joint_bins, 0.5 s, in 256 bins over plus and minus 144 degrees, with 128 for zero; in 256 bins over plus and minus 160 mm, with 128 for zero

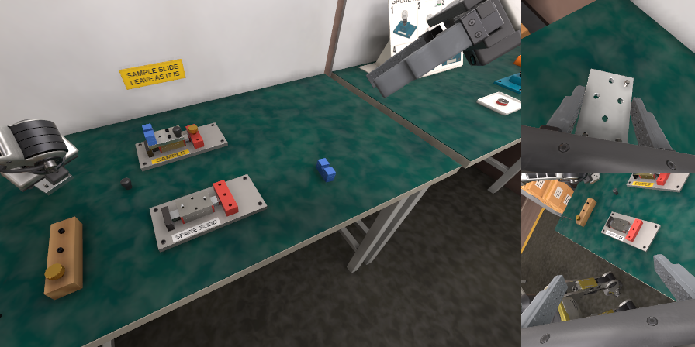R joints 64 60 -31 111 -60 89 -2, 386 -179 1152, 6 74 -67, 84 -39 -36, 110. L joints 90 55 -114 92 -139 75 110, 539 433 890, 40 58 -71, 82 -57 1, 58. Torso joints 413. Base. Camera 119 -8 1286, 68 -7 -73, -10 -100 0

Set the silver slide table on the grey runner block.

128 128 128 128 128 128 128 255 130 138 125 147 118 113 112 110 128 128 128 128
